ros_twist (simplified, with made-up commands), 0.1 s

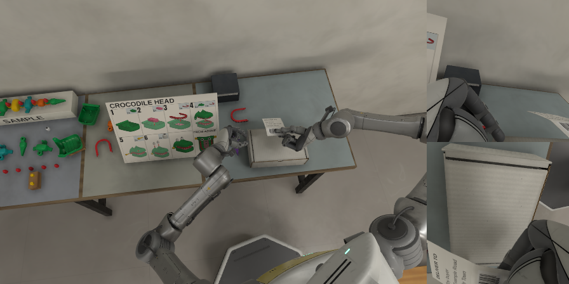R 555 -193 178, 65 74 -18, -40 12 -91, 0, tips 17 43 134, 18 55 136, 7 48 68, -11 46 61. L 589 -72 155, -13 -76 -64, -98 18 0, 5, tips 16 -35 134, 17 -65 135, 7 -47 80, -11 -43 71. Base. Camera 196 191 1209, 37 -12 -92, -36 -93 -2

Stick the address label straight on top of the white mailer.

right_twist: {linear: {x: -0.065, y: -0.030, z: -0.002}, angular: {x: 0.00, y: 0.00, z: 0.00}}
right_gripper: {position: 0.000}
right_thumb: {thumb_x: 0.000, thumb_y: 0.000, thumb_z: 0.000}
right_index: {index_x: 0.000, index_y: 0.000, index_z: 0.000}
right_middle: {middle_x: 0.000, middle_y: 0.000, middle_z: 0.000}
right_ring: {ring_x: 0.000, ring_y: 0.000, ring_z: 0.000}
left_twist: {linear: {x: 0.000, y: 0.000, z: 0.000}, angular: {x: 0.00, y: 0.00, z: 0.00}}
left_gripper: {position: 0.005}
left_thumb: {thumb_x: 0.000, thumb_y: 0.000, thumb_z: 0.000}
left_index: {index_x: 0.000, index_y: 0.000, index_z: 0.000}
left_middle: {middle_x: 0.000, middle_y: 0.000, middle_z: 0.000}
left_ring: {ring_x: 0.000, ring_y: 0.000, ring_z: 0.000}
cmd_vel: {linear: {x: 0.000, y: 0.000}, angular: {z: 0.00}}
